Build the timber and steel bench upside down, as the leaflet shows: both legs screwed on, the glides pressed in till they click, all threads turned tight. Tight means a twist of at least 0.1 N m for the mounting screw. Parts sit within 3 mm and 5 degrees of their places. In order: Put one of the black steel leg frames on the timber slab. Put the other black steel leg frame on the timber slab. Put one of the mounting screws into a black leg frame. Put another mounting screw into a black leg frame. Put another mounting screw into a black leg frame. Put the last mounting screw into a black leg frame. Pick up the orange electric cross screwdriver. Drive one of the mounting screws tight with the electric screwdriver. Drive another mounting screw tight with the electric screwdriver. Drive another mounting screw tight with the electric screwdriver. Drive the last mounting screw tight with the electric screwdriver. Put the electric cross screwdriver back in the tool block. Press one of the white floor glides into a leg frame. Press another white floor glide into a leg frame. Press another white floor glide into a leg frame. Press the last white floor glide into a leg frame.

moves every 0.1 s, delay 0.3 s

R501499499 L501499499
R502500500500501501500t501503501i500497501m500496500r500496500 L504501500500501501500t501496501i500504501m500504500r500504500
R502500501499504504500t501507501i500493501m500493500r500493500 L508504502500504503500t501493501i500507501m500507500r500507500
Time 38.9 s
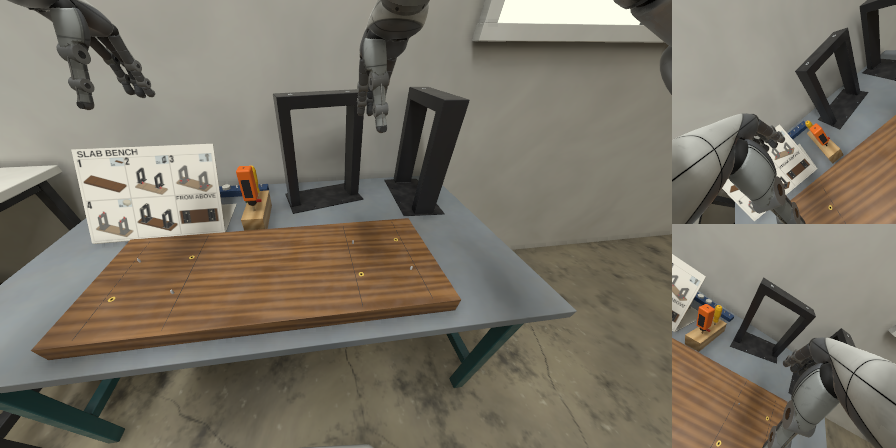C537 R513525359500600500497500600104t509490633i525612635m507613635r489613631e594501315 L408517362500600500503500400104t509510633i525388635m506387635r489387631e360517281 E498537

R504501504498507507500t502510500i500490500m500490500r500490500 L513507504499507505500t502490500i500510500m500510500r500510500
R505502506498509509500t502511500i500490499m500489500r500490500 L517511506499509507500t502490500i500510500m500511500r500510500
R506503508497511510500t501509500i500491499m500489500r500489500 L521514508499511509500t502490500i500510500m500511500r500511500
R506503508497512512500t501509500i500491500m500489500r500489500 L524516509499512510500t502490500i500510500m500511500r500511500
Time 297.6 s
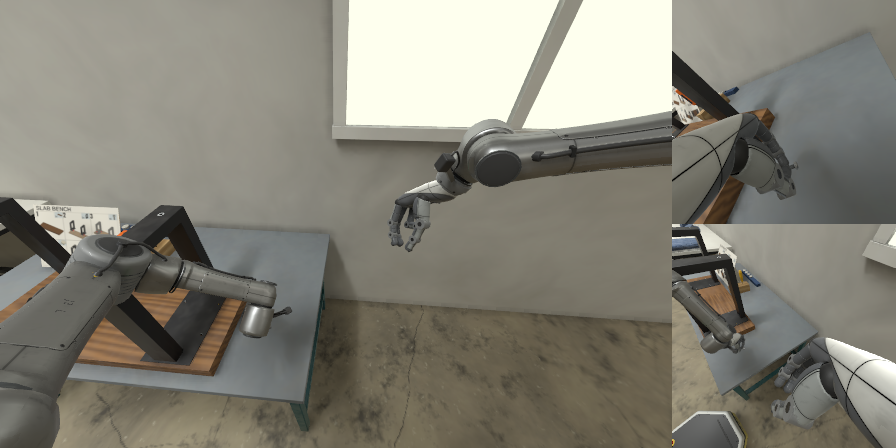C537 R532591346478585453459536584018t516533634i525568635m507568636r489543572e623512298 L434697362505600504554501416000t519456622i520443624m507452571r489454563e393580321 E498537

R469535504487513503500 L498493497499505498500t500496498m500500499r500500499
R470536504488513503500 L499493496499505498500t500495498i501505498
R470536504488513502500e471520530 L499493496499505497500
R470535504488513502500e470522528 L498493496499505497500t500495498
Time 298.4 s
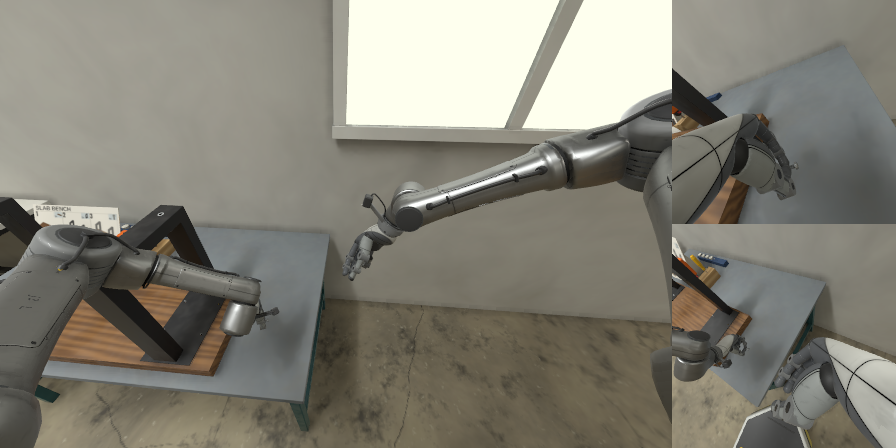C537 R504621350451560437485566574018t516533634i525568635m507568636r489543572e600527324 L433692359513599501540495408000t519456622i520443624m507452570r489454562e386572318 E498537

R472534503488514502500 L499494497499504498500t500494498
R472533503488513502500 L499494497499504498500t500494498m500500499r499499499
R473533502488513503500 L498494496499504498500t500494498
R474532502487513503500 L499494496499504498500
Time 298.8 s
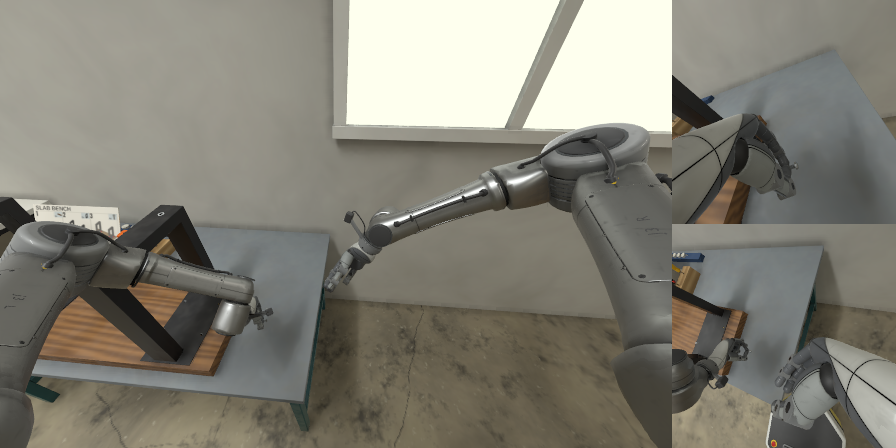C537 R491635351438545437495579561018t516533634i525568635m507568636r489543572e589541332 L433690358516599498534493406000t519456622i520443624m507452569r489454561e383570316 E498537

R474531502487513502500e476537507 L499494497500504498500
R474531502488513502500 L499495497500503498500
R474531502488514502500 L499496496499503498500
R475530501487513502500 L499495496499503498500
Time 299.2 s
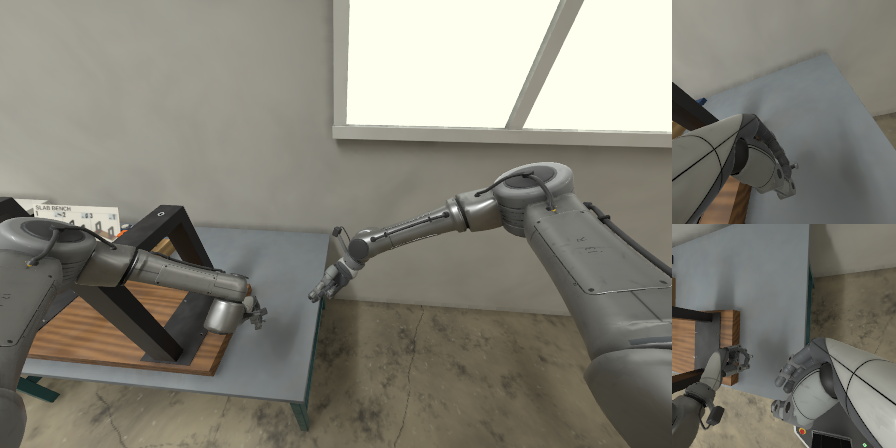C537 R479649353425531441502590544018t516533634i525568635m507568636r489543572e580557336 L432688357518598497528491404000t519456622i520443624m507452568r488453561e380567315 E498537

R476529501487513503500 L500495497500503499500
R476528501488513503500 L500495497500503499500
R477528500488513502500 L499496497499502499500
R477527500487513502500 L499496497499502499500
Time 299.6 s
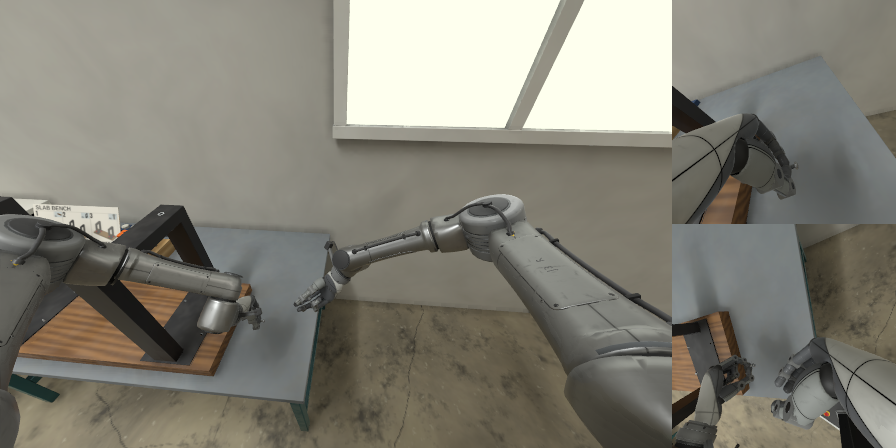C537 R467662354414517452505597525018t516533634i525568635m507568636r489543572e572574336 L432686355521598495524490403000t519456622i520443624m507452568r488453561e379565314 E498537

R477527500487513502500 L499496497500502499500
R478526500488513502500 L500496497500502499500
R481522500489512502500 L500496497500502499500
R485518500491510502500 L500497497
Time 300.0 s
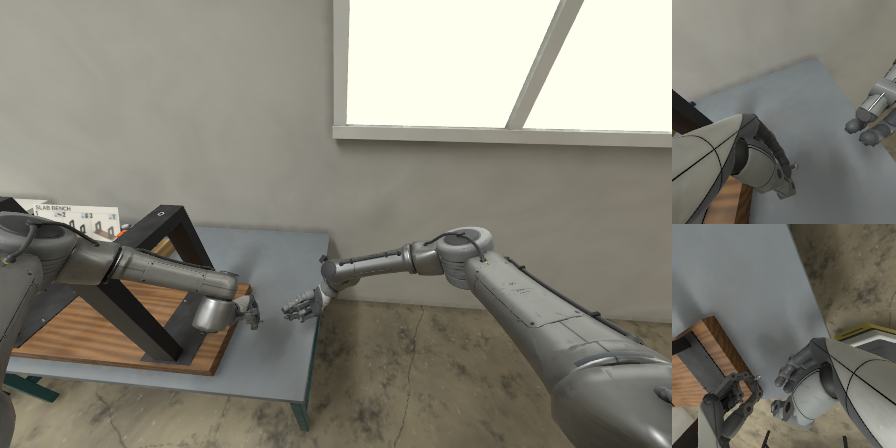C537 R456673355406506466505600505018t516533634i525568635m507568636r489543572e563591332 L431685354522597494520489403000t519456622i520443624m507452568r488453561e377563313 E498537

R489513499493507501500
R493508499496505501500 L501498498500501500500
R497504499498503500500
hold
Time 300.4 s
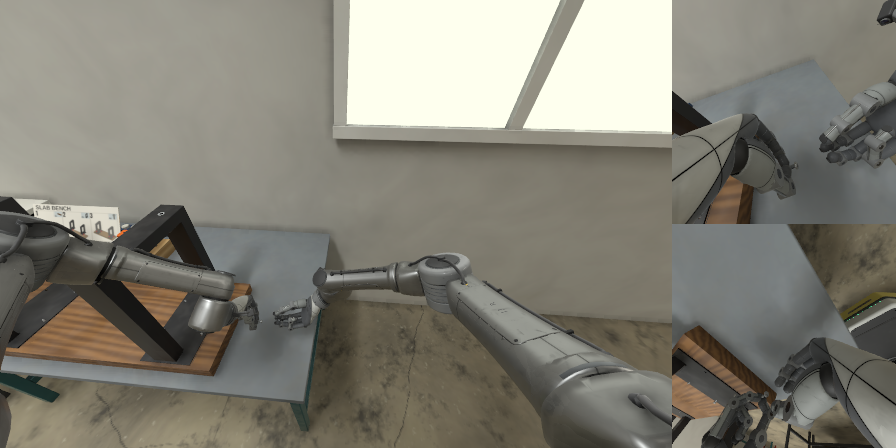C537 R449682356402500479502599490018t516533634i525568635m507568636r489543572e556601328 L431684354523597493518489402000t519456622i520443624m507452568r488453561e377562312 E498537

hold
hold
hold
R502498500
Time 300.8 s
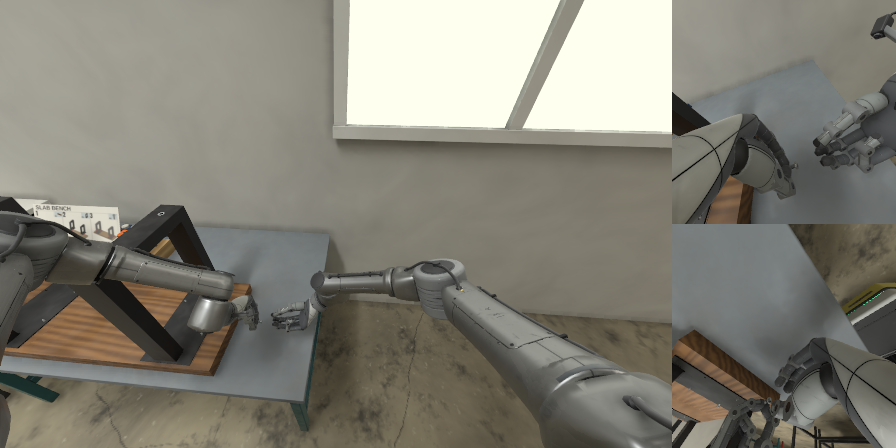C537 R448683356402499482501599488018t516533634i525568635m507568636r489543572e555603327 L431684354523597493518489402000t519456622i520443624m507452568r488453561e376562312 E498537

L502498499
hold
L502499499
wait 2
R496499496500504501500
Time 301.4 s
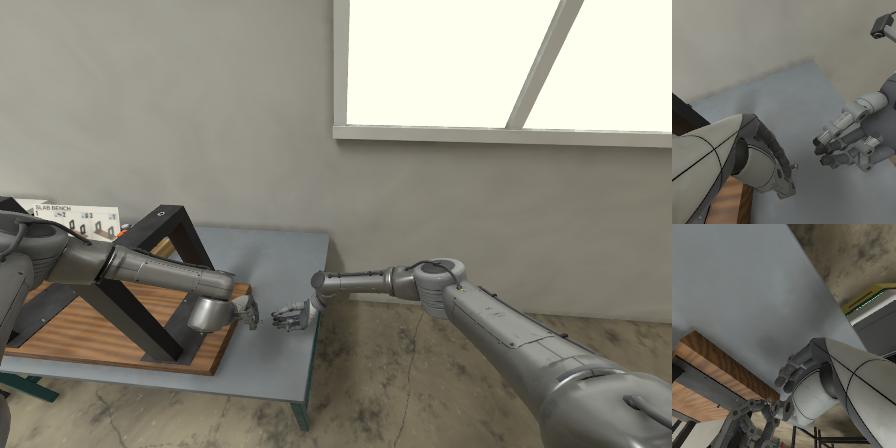C537 R448683357402499482501599488018t516533634i525568635m507568636r489543572e555602327 L431683354523597493518489402000t519456622i520443624m507452568r488453561e377562312 E498537

R491500493500507502500
R486500491500509502500e492497501
R482500491500510501500e486495502
R483499493
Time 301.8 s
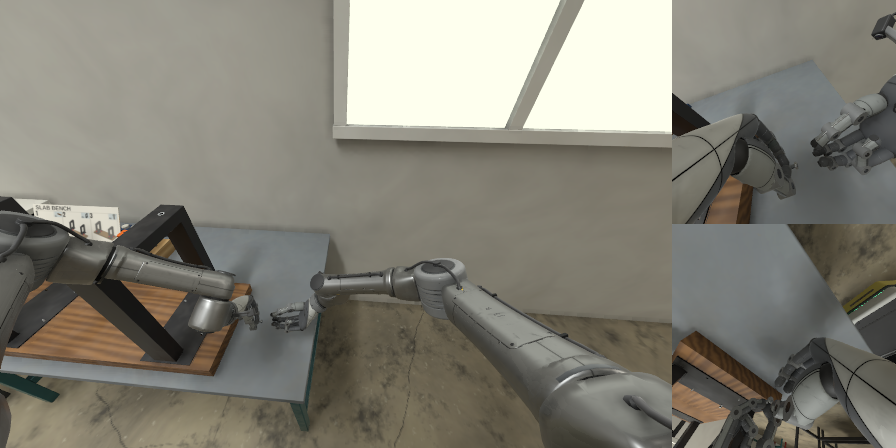C537 R446683356401498487500599488018t516533634i525568635m507568636r489543572e555603327 L431683354523597493518489402000t519456622i520443624m507452568r488453561e377562312 E498537

R488499496500503500500
R492499498
R495499499
hold
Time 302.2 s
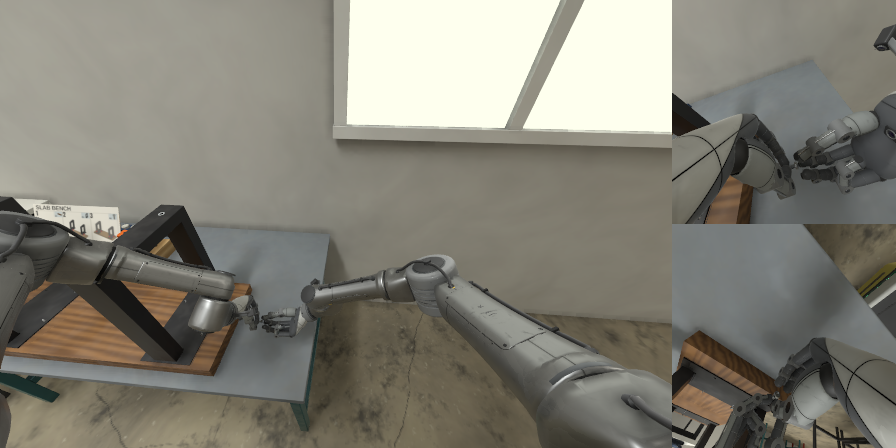C537 R439683354400497496497599488018t516533634i525568635m507568636r489543572e550601328 L431684354523597493518489402000t519456622i520443624m507452568r488453561e377562312 E498537

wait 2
Rt500502500i500497500m500496499
Rt501504500i500496500m500494499
Ri500496500
Ri500496500m500496500
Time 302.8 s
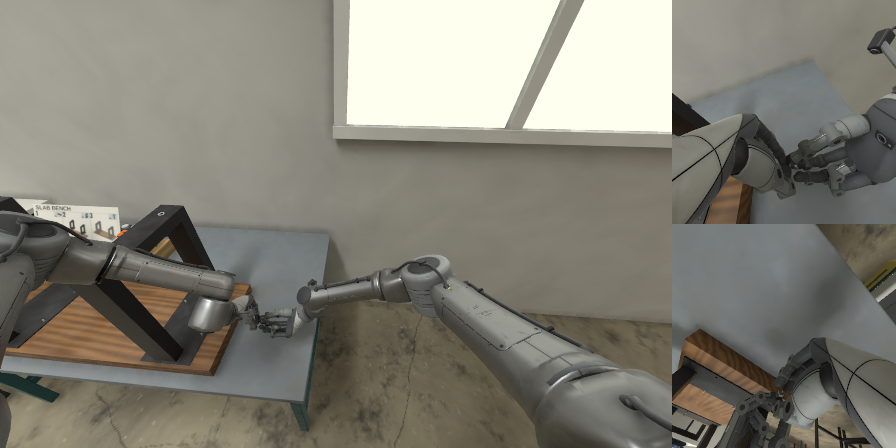C537 R437683354400497497497599488018t516533634i525567635m507568636r489543572e549601328 L431684354523597493518489402000t519456622i520443624m507452568r488453561e377562312 E498537

Rt500503500i500496500m500496500
Ri500495500m500496500
Rt500503500i500495500m500495500
Rt500503500i500498500m500498500
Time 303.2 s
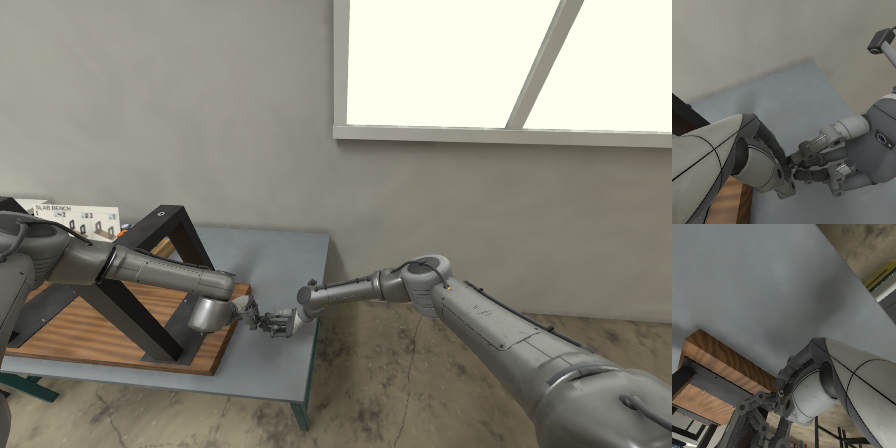C537 R437683354400497497498599488009t516537634i525563635m507562635r489543572e549601328 L431684354523597493518489402000t519456622i520443624m507452568r488453561e377562312 E498537

Rt500502499
Rt500506498i499497498m500498498r500500497
Rt500506498
Rt500507498i499496498m500497498r500500497
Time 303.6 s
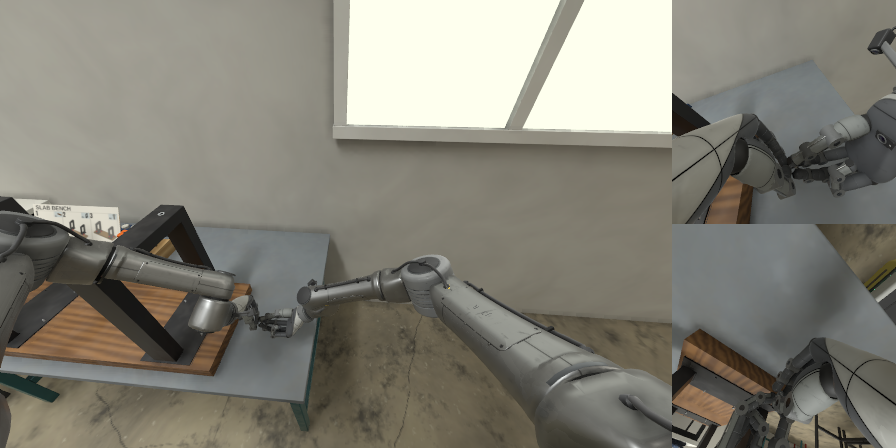C537 R437683354400497497498599488004t517539634i526559636m507558636r489543572e549601328 L431683354523597493518489402000t519456622i520443624m507452568r488453561e377562312 E498537

Rt500506498i499496499r500500497
Rt500506498r500500497
Rt500506499r500500497
Rt500505499r500501497 Lt500497499i500503499
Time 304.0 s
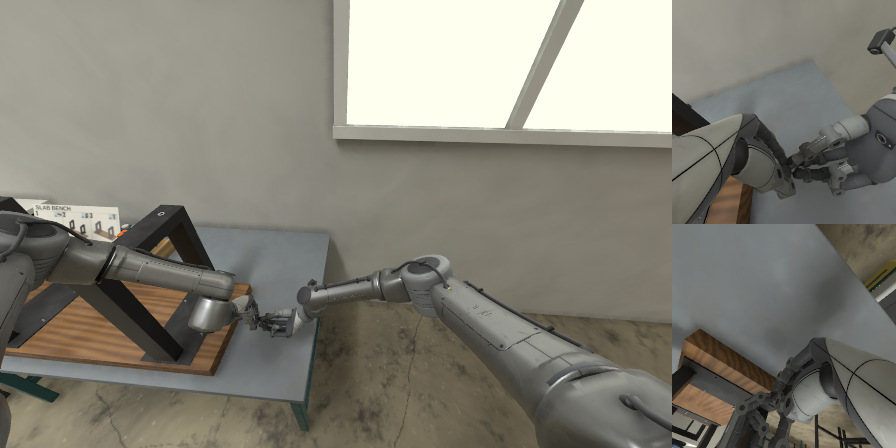C537 R437683354400497497498599488002t517540634i526559635m507558635r489543568e549601328 L431683354523597493518489402000t519456622i520443624m507452568r488453561e377562312 E498537

Lt500499500i500501500
Lt500501500i500499500
Rt500506498r500501498
Lt500502500i500498500
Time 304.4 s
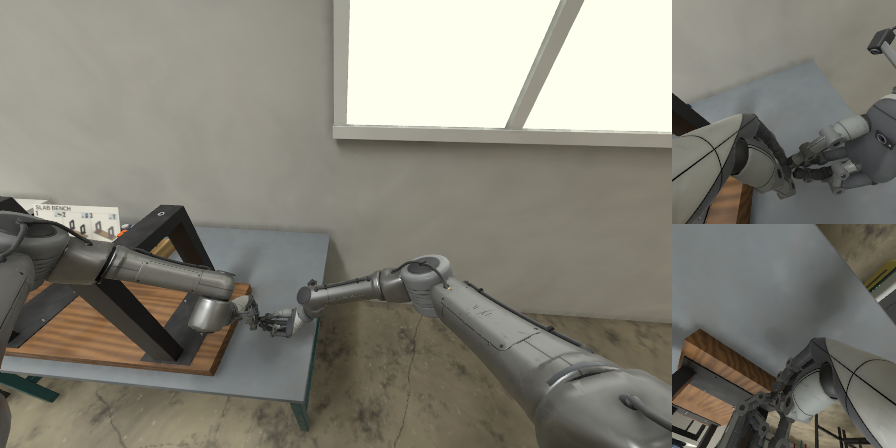C537 R437683354400497497498599488002t517540634i526559635m507558635r489544564e549601328 L431683354523597493518489402000t519456623i520443624m507452568r488453561e377562312 E498537

Li500498500
Lt499505500i499495500m500500501r500500501
Lt499508500i499492500m500501506r500502505
Lt498509500i498491500r501503507
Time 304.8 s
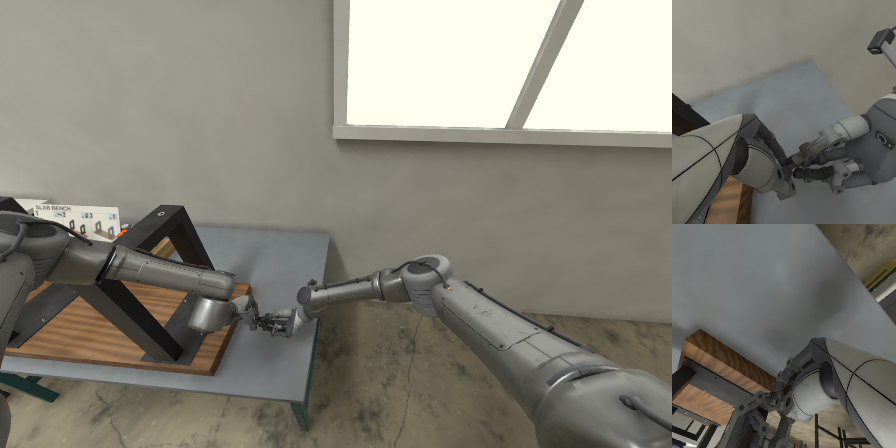C537 R437683354400497497498599488002t517540634i526559635m507558635r489545562e549601328 L431683354523597493518489402000t518458623i520441624m507452568r488453561e377562312 E498537

Lm500500507r501502507
Lm499500506r500501505
Lr500500504
hold
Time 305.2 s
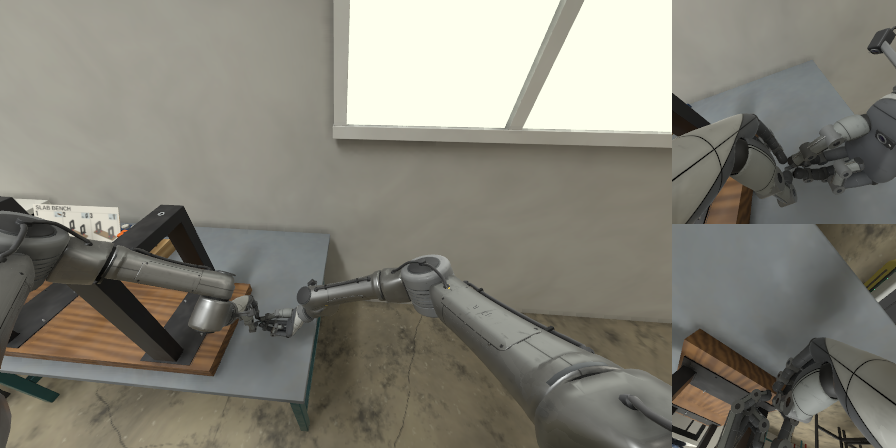C537 R437683354400497497498599488002t517541634i526559635m507558634r489545562e549601328 L431684354523597493518489402007t517466623i518432624m507453574r489456566e377562312 E498537

L500499499m500500502
L498499499
Rt500505499m500498500r500501500 L497499499
Rt500505499 L497498499
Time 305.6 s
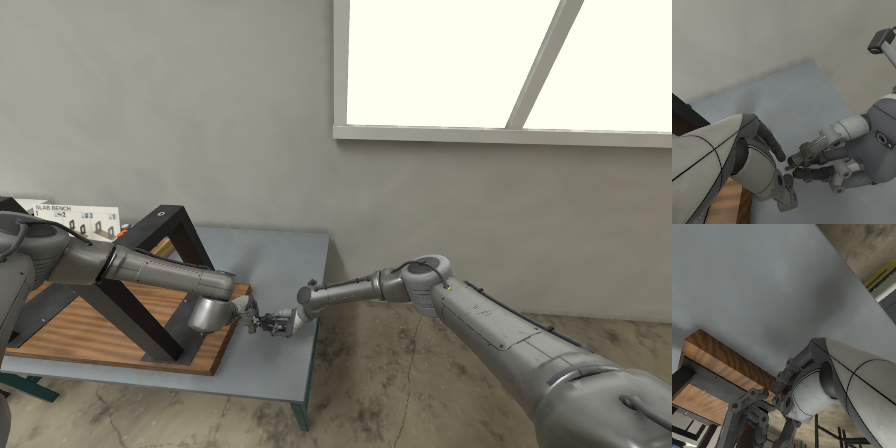C537 R437683354400497497498599488002t517541634i526559635m507558634r489545562e549601328 L431684354523597493518489402010t517468623i518430624m506453579r489456571e377562312 E498537

Rt500505499 L496498498
Rt500506498i499495499m499497499 L496499498
Rt500506498 L495499499
Rt500506498 L494499499e495500496
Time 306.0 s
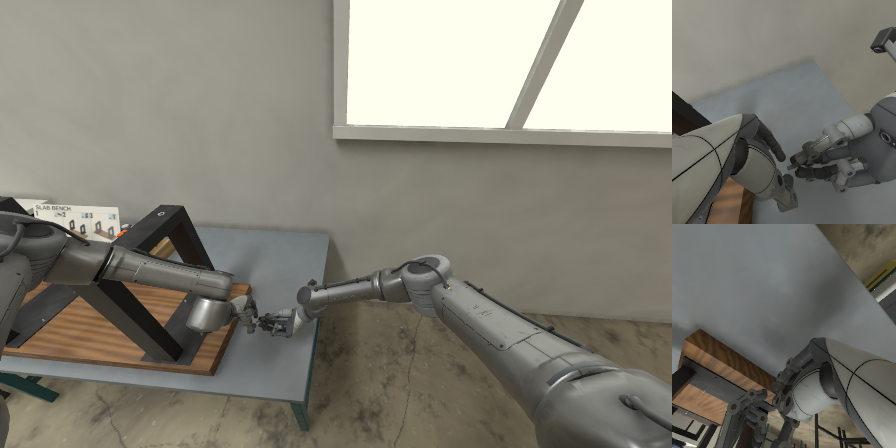C537 R437683354400497497498599488002t517540634i526559635m507558635r489546562e549601328 L430683354523597493518489402010t517468623i518430624m507453580r489456571e376561311 E498537

Rt500506498 L493499499e493504493
Rt500506498 L493499498
Rt500505498 L495499498
Rt499505498 L497499499
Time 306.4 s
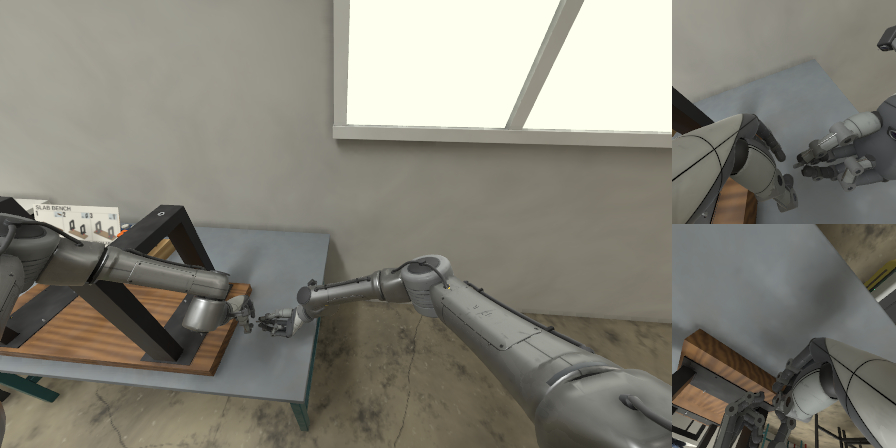C537 R437683354400497497497599488001t517541634i526558636m506557635r489546562e549601328 L427683353523597493517489402010t517468623i518430624m507453580r489456571e373562309 E498537

Rt499505498
Rt499506499
Rt499506499
Rt499506498
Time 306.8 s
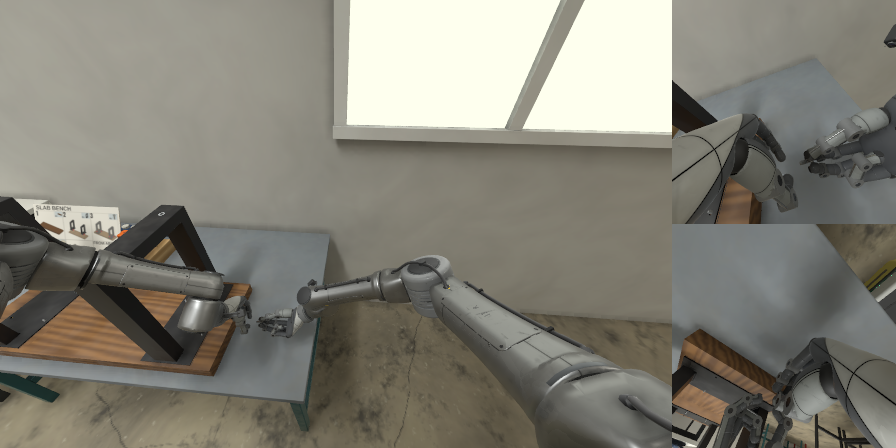C537 R437684354400497497498599488001t517541634i526558636m506557635r489546562e549601328 L425684353523597493518489402010t517468623i518430624m507453580r489456571e372562308 E498537

R502498500501499500500t499506498 L502497498500498500500
R504498503503497499500t499506498 L503495496500496500500
R507498506505494498500t499506498i499496498 L505493493499494500500
R508497509506492497500t499506498 L506491491499492500500
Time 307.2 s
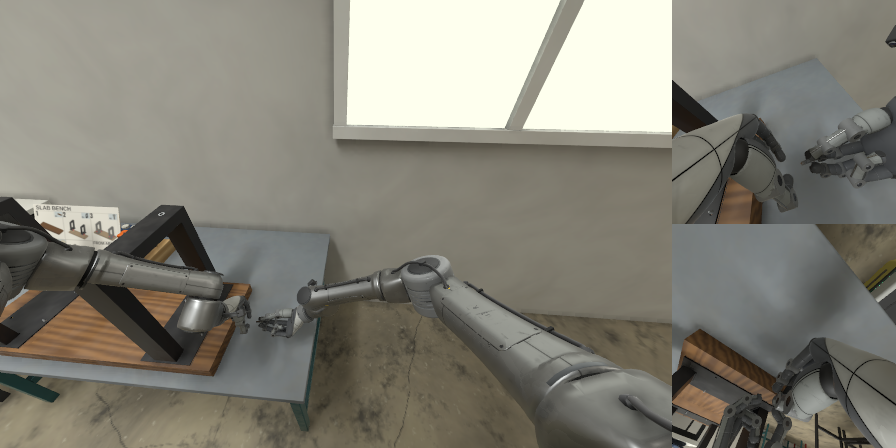C537 R437684354400497496498599488001t517541634i526558636m506557635r489546562e549601328 L425683353523597493518489402010t517468623i518430624m507453580r489456571e372562308 E498537

R510496511507490497500t499506498 L507489490500489500500
R510496512509489497500t499505498 L508489488500488500500
R510496512510489496500t499505499 L508490488499489500500
R509496512510489496500t499505499 L507491489499490501500
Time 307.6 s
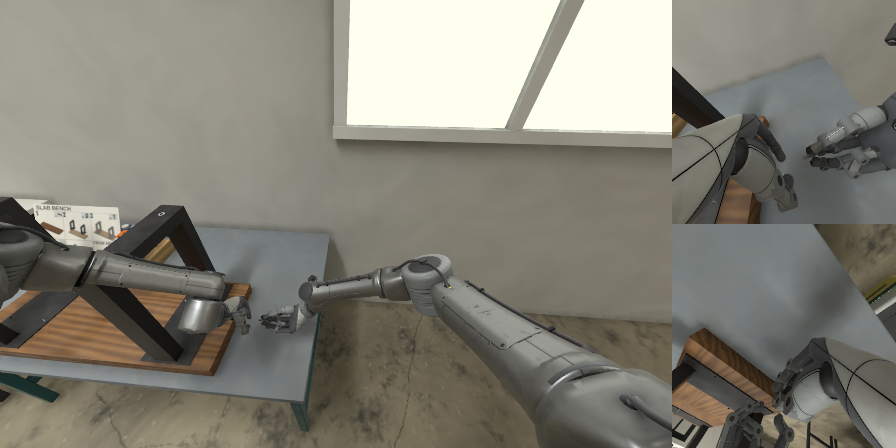C537 R440683357401501487502600496001t517541634i526558635m506557635r489546562e549600328 L427680351524597495528488405010t517468623i518430624m507453580r489456571e371562307 E498537

R508496512510488496500t499506498 L507492489499490501500
R506496510510488496500t499507498 L507492489499491500500
R505495510511489496500t499506498 L506493489500492500500
R505495509511489497500t498506498 L504494489500493501500
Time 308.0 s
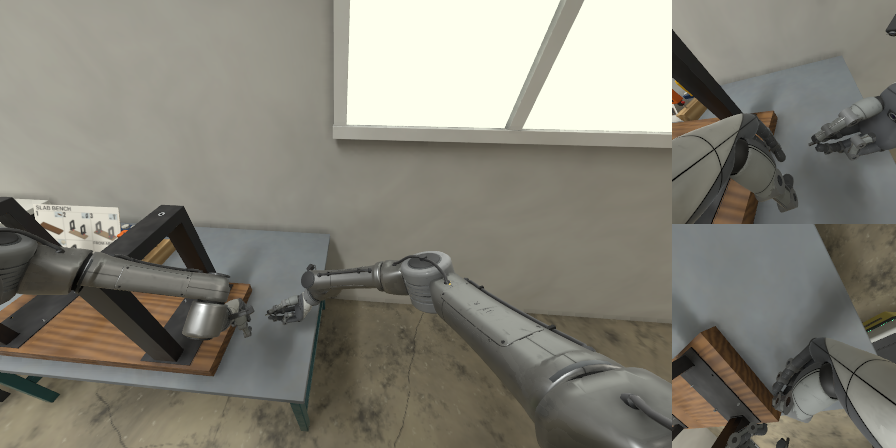C537 R444683362405510471507599510001t517540634i526558635m506557635r489546562e547599329 L429677346524597498544487411010t517468623i518430624m507453580r489456571e371563306 E498537

R505495508510489497500t498506498 L504495489499493501500
R504495508510489496500t498506498 L505495490499494500500
R503495507511489496500t498506498 L504496490500494500500
R503495507511489497500t498506498 L503497490500495500500
